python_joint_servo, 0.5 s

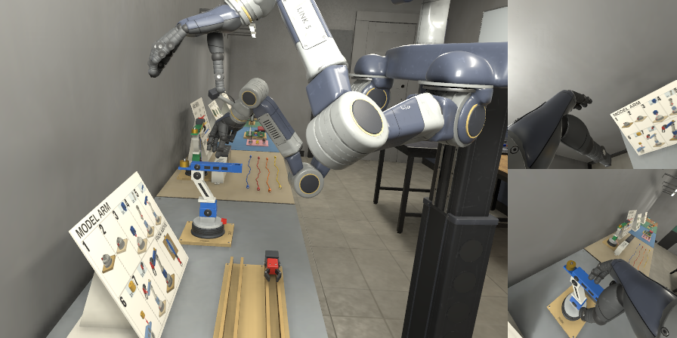R joints -4 38 1 105 -40 -111 59, 519 -293 1109, 28 2 -96, 25 -97 6, 55, tips 15 11 125, 24 82 125, 6 82 126, -10 40 66, -21 39 60. L joints 30 91 -38 87 47 -105 32, 577 193 1345, 20 0 -98, -98 0 -20, 96, tips 15 12 123, 21 -106 124, 4 -106 125, -13 -107 122, -28 -104 102. Torso joints 679. Base. Camera 537 948 1378, -11 -96 -25, -99 10 5
right.servo_j([-0.071, 0.656, 0.018, 1.826, -0.695, -1.939, 1.023])
right.gripper.move(0.055)
right.move_thumb(0.015, 0.011, 0.125)
right.move_index(0.024, 0.082, 0.125)
right.move_middle(0.006, 0.082, 0.126)
right.move_ring(-0.010, 0.040, 0.066)
right.move_little(-0.021, 0.039, 0.060)
left.servo_j([0.524, 1.590, -0.663, 1.515, 0.824, -1.834, 0.558])
left.gripper.move(0.096)
left.move_thumb(0.015, 0.012, 0.123)
left.move_index(0.021, -0.106, 0.124)
left.move_middle(0.004, -0.106, 0.125)
left.move_ring(-0.013, -0.107, 0.122)
left.move_little(-0.028, -0.104, 0.102)
torso.move(0.679)
base.move(0.000, 0.000, 0.000)

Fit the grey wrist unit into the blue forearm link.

right.servo_j([-0.188, 0.323, -0.088, 2.167, -0.637, -1.961, 0.895])
right.move_thumb(0.015, 0.012, 0.125)
right.move_middle(0.006, 0.082, 0.125)
left.servo_j([0.524, 1.590, -0.664, 1.514, 0.823, -1.832, 0.557])
